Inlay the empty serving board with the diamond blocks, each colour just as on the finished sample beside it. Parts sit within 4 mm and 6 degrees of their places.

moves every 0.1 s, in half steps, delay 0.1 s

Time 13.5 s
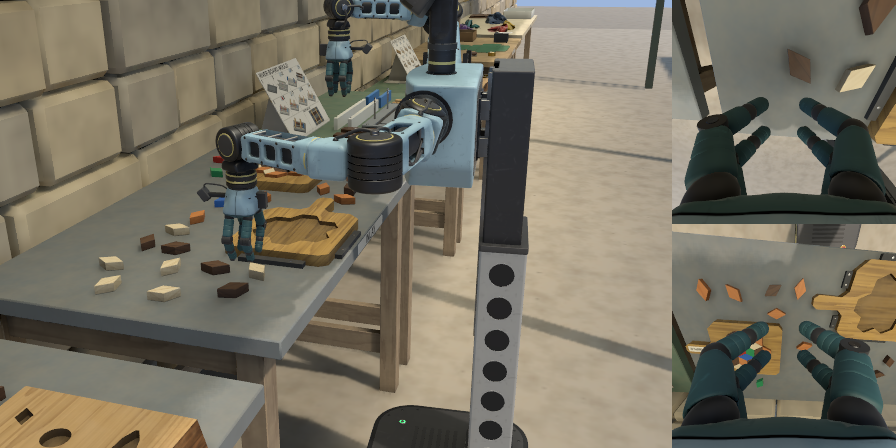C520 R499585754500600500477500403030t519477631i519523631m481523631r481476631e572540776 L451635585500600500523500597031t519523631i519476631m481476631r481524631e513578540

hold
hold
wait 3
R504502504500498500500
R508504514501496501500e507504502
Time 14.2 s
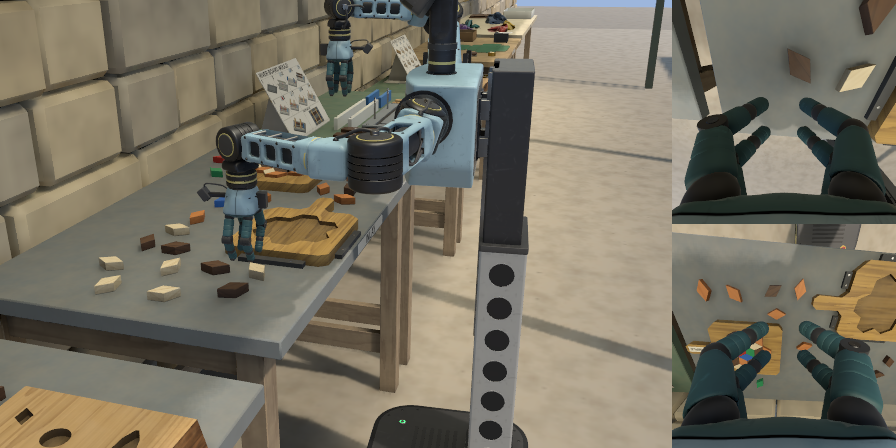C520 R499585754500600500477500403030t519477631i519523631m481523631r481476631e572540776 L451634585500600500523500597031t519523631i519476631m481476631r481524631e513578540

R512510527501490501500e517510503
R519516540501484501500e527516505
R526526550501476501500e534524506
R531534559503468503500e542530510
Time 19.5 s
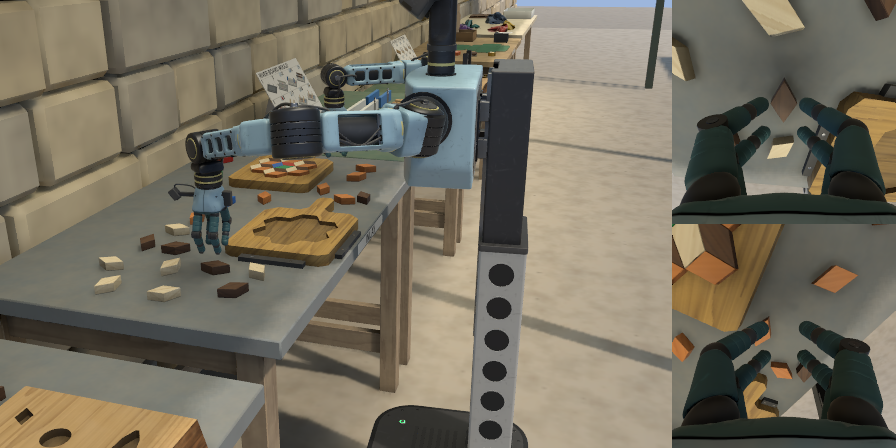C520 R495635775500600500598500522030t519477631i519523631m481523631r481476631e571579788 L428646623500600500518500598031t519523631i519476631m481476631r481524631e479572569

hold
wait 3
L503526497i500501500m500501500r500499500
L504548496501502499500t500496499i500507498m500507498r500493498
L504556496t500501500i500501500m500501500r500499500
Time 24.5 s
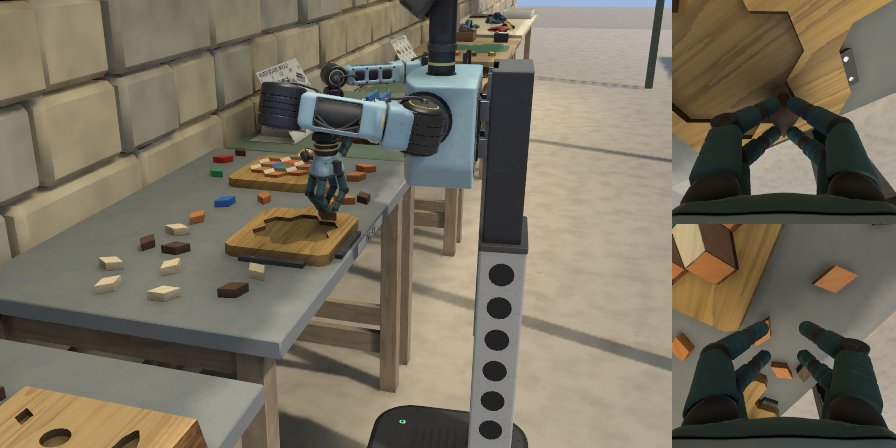C520 R495635775500600500598500522030t519477631i519523631m481523631r481476631e570579788 L490644678500600500574500567006t519511630i519488630m481489630r481511630e470568607

L503514497
L503520497
L503524497
L501524499
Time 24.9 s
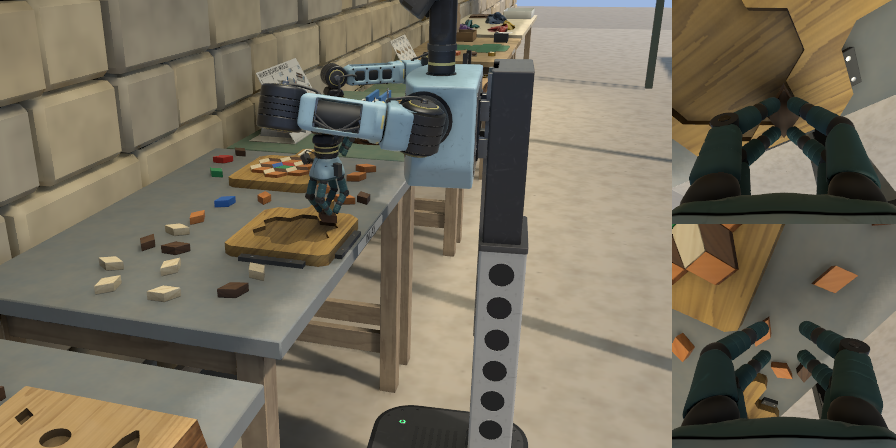C520 R495635775500600500598500522030t519477631i519523631m481523631r481476631e570579788 L490647678500600500574500567006t519511630i519488630m481489630r481511630e470569608

L504522499
L508518500
L508512500
hold
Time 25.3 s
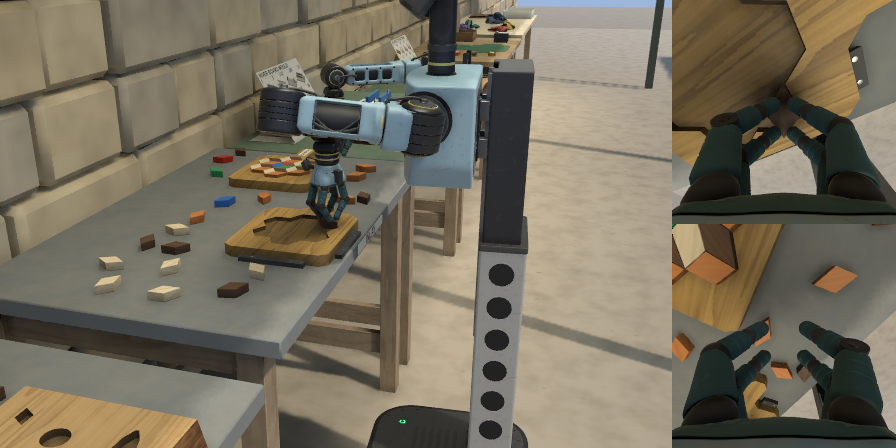C520 R495635775500600500598500522030t519477631i519523631m481523631r481476631e570579788 L491651678500600500574500567006t519511630i519488630m481489630r481511630e470571609

Lt499493497i500511495m500511495r500489495
Lt499492496i500513494m500513494r500488494
Lt499491496i500515493m500514493r500486493
R504500502500496500500 Lm500515493r500485493
R515506522500472500500 Lt499496498i500509496m500509496r500491496
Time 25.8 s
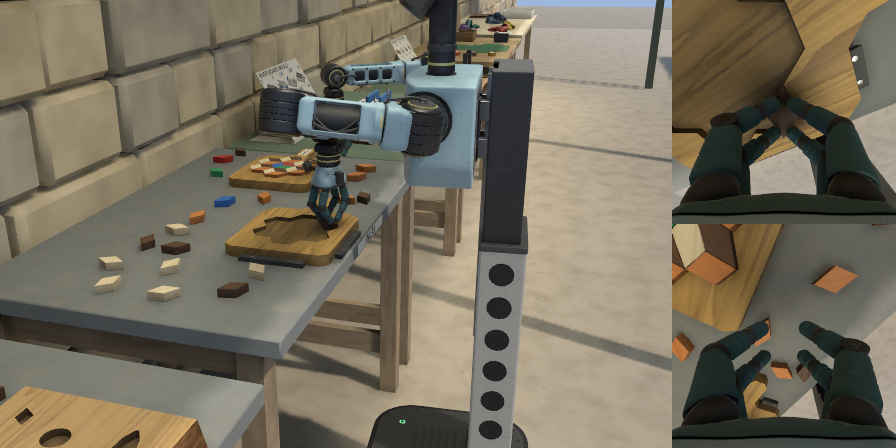C520 R495635775500600500598500522030t519477631i519523631m481523631r481476631e571579788 L491651678500600500574500567006t519510630i519488630m481489630r481511630e470571609

R531514547500446500500 L501502499t499505500i500498499m500497500r500503500
R550520582500426500500 Lt499512501i500489501m500489501r500512501
R565522606500420500500 L503498500t500513501i500487501m500487501r500514501
R573522621501418501500 L501486499m500489501r500511501
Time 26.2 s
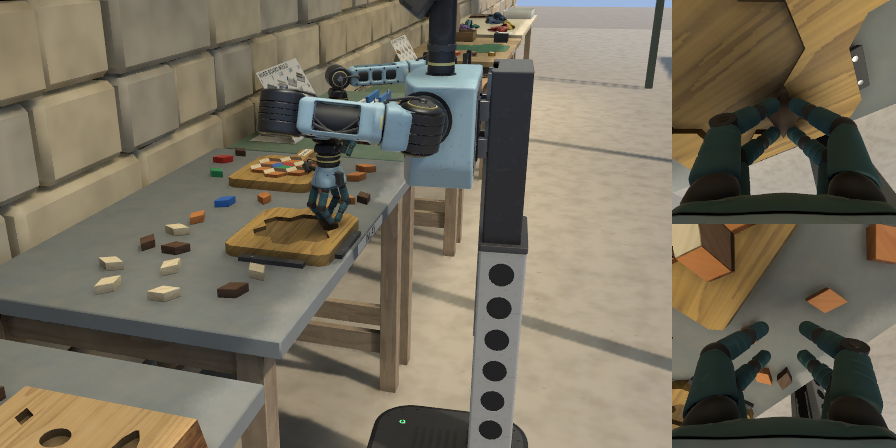C520 R500637785500600499586500552030t519477631i519523631m481523631r481476631e578578787 L491651678500600500574500567018t518518630i519484630m481484630r481516630e470571609

R573522623501418501500e553496489 L500472494i500495501m500495501
R571524618503418500500e538500491 L495452486t500501500r500501500
R565526606503422500500e526502492 L487436471
R553528585503436500500 L469426438
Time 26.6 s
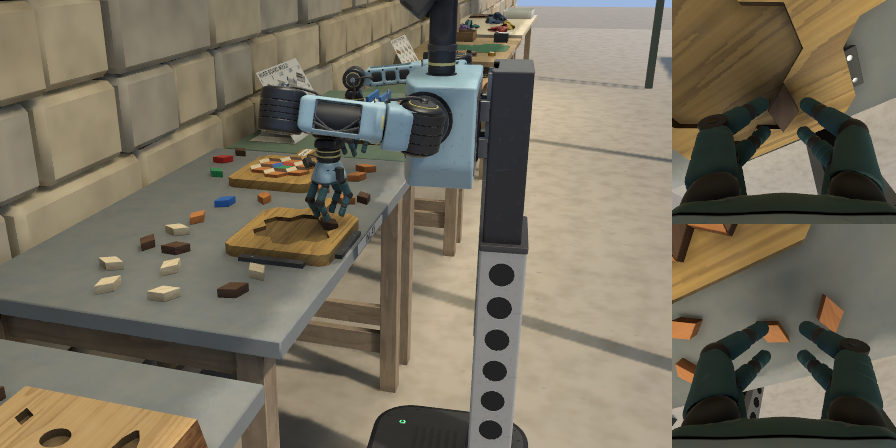C520 R513642807500600499551501586030t519477631i519523631m481523631r481476631e586578784 L491646677500600500574500567032t519524631i519476631m481476631r481524631e470568606

R540526562503450500500 L450430404
R522518534503470500500 L437452375
L433476360
L433494354e553512356
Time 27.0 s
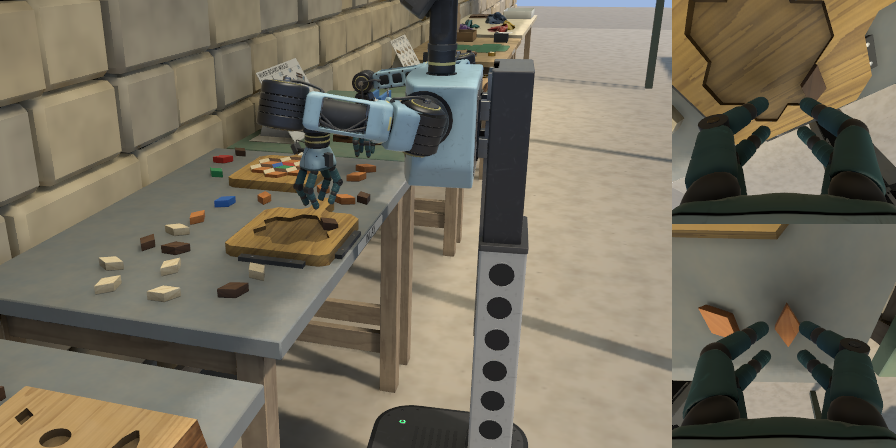C520 R519646817500600500525500597030t519477631i519523631m481523631r481476631e587578784 L482635661500600501574499567032t519524631i519476631m481476631r481524631e474565583

R501498499 L434500353e567516359
L434502353e577520375
R501498499500500500500 L436500351e585524386
L439500349
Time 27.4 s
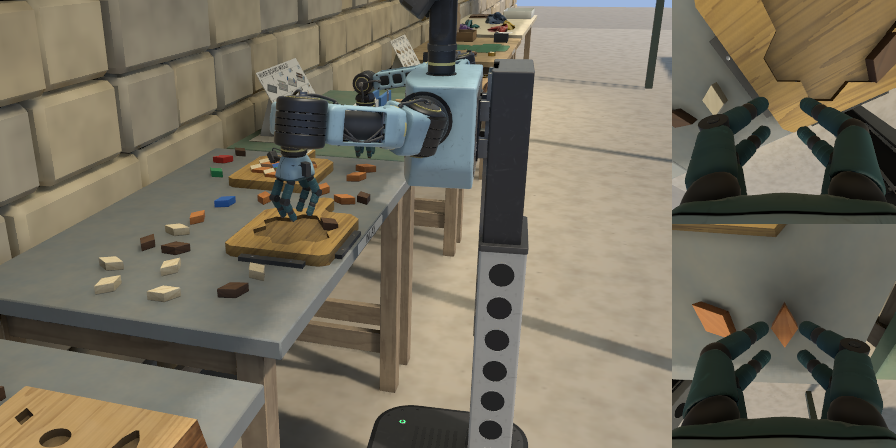C520 R519647817500600500525500597030t519477631i519523631m481523631r481476631e587578784 L470635636500600501574499567032t519524631i519476632m481476631r481524631e487568559

L441502349
L443502347
L446502347
L450502354
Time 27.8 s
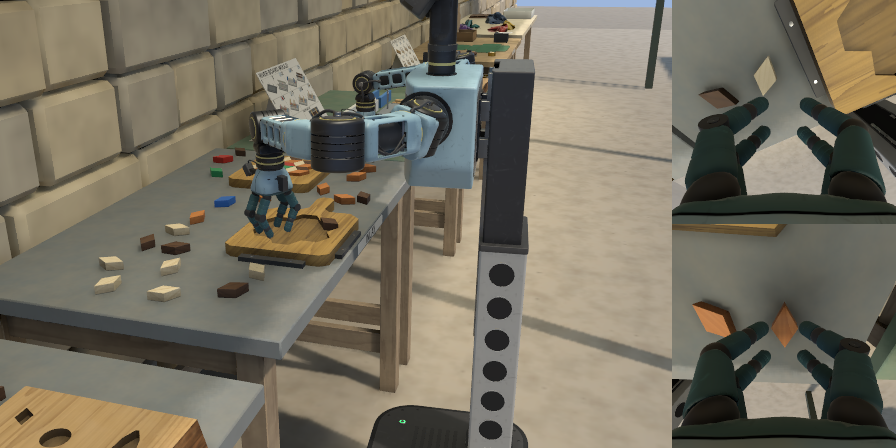C520 R519647817500600500525500597030t519477631i519523631m481523631r481476631e587578784 L459634611500600501574499567032t519524631i519476632m481476631r481524631e503574545

L457502367
L467502393
L476502420
L487502452
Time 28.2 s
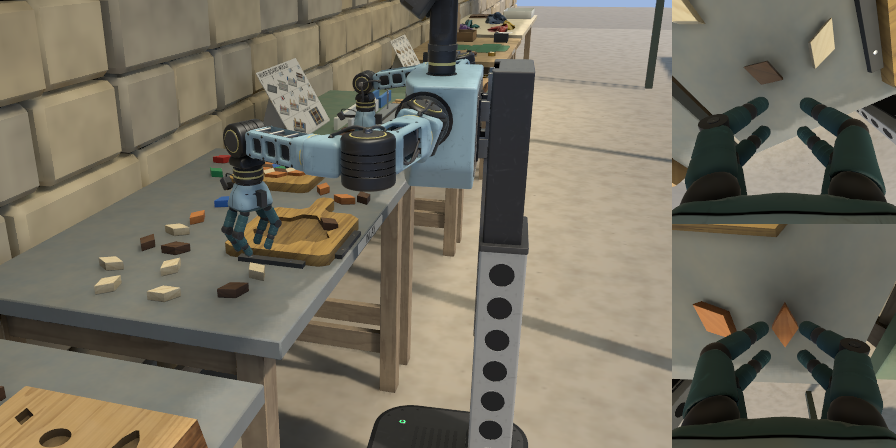C520 R519646817500600500525500597030t519477631i519523631m481523631r481476631e587578784 L452635589501600501574499567032t519524631i519476632m481476631r481524631e512578541

hold
hold
hold
hold
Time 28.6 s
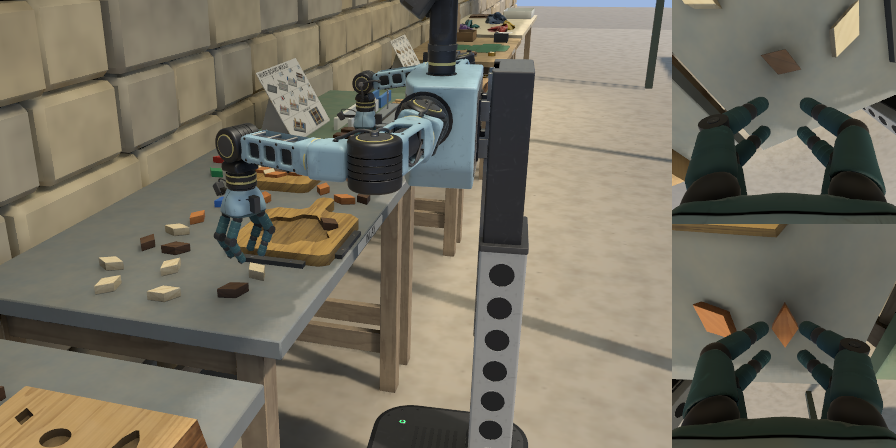C520 R519646817500600500525500597030t519477631i519523631m481523631r481476631e587578784 L451635585500600500574500567032t519524631i519476632m481476631r481524631e513578540

R504524499t500502499i500496499m500496499r500504499
R506546500t500506499i500491498m500491498r500509498
R504552502t500502499i500497499m500497499r500503499
R504542502t500504499i500494498m500494498r500506498
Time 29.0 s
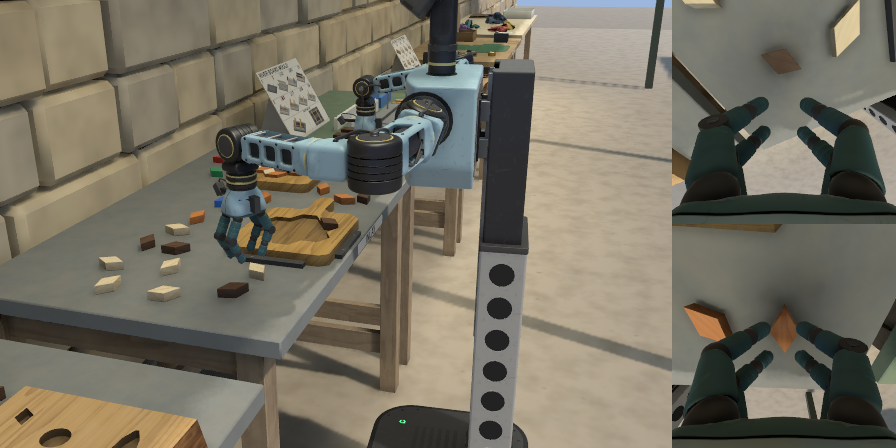C520 R520653817500600500525500597021t519480630i519518630m481518630r481482630e586578785 L451635585500600500574500567032t519524631i519476632m481476631r481524631e513578540

R503522500t500498501i500504501m500504501r500496501
R503510497
hold
Rr500498501
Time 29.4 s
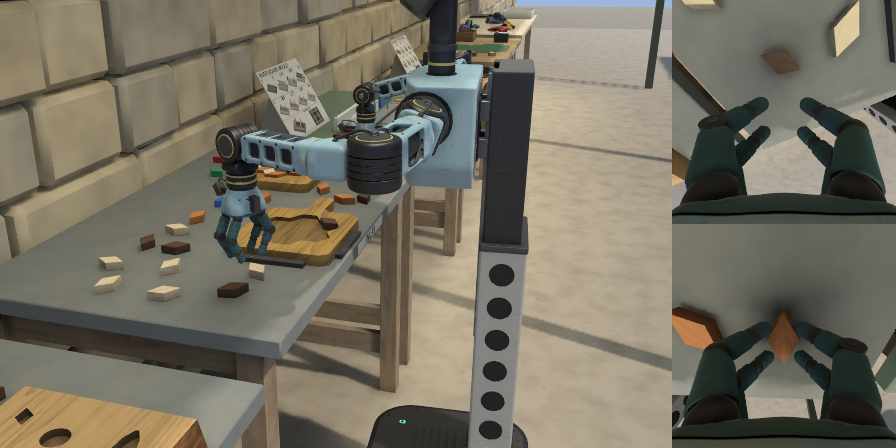C520 R520656817500600500525500597026t519479631i519521631m481521631r481479631e585578785 L451635585500600500574500567032t519524631i519476632m481476631r481524631e513578540

hold
Rt500505500i500496500m500496500r500504500
Rr500505500
R501500499t500505500i500496500m500496500r500505500
Rt500505500i500496500m500496500r500505500
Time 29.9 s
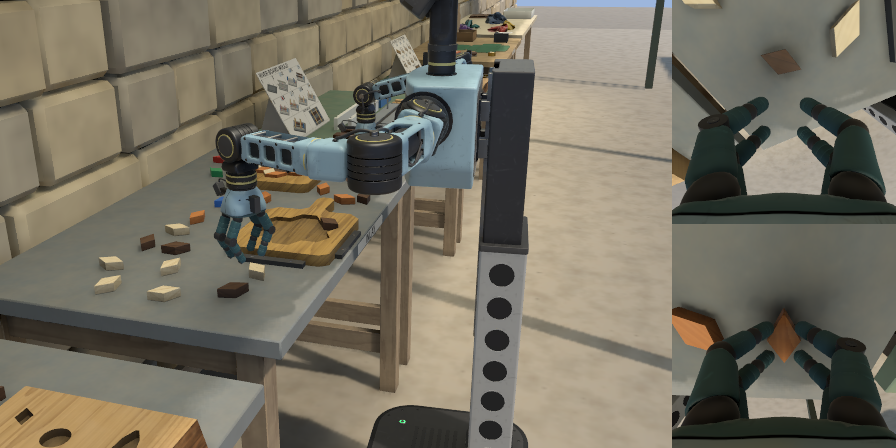C520 R520656817500600500525500597018t519483631i519518631m481518631r481482631e585578785 L451635585500600500574500567032t519524631i519476632m481476631r481524631e513578540

Rt500505500i500496500m500496500r500505500
Rt500505500i500496500m500496500r500505500
Rt500499500i500501500m500496500r500505500
Rt500503499i500496499m500496499r500504499
Rt500506497i500491497m500492497r500507497
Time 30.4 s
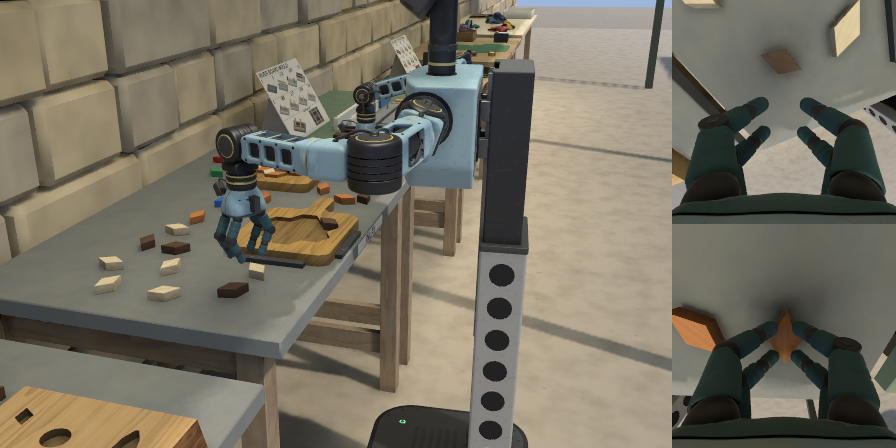C520 R520656817500600500525500597014t519486631i519516631m481515631r481487632e585578785 L451635585500600500574500567032t519524631i519476632m481476631r481524631e513578540

hold
hold
R503490500t500504499i500494498m500494498r500506498
R501476499t500505498i500492497m500493497r500507497
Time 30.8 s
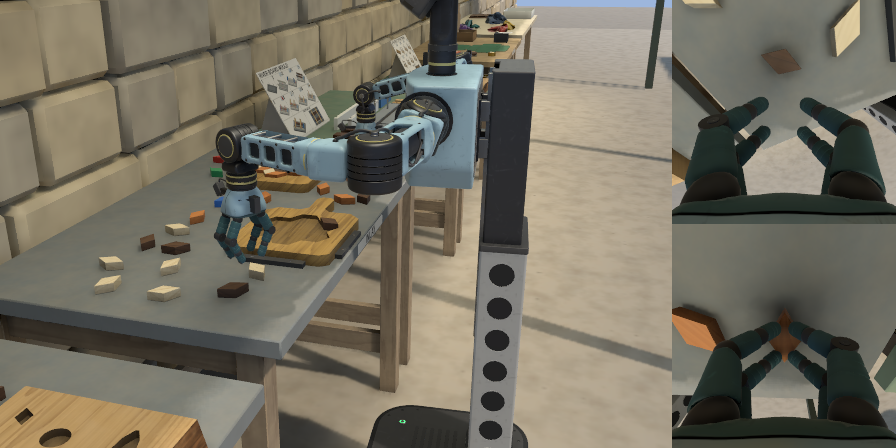C520 R520655817500600500525500597006t519490630i519512630m481512630r481490630e585578785 L451635585500600500574500567032t519524631i519476632m481476631r481524631e513578540

R496454490500498500500t500506498i500491496m500491496r500509496
R489436474500496500500i500490496m500490496r500510496
R476432446500492500500t500507497i500489495m500489495r500511495
R462438417500490500500t499508497i500487495m500488495r500512495
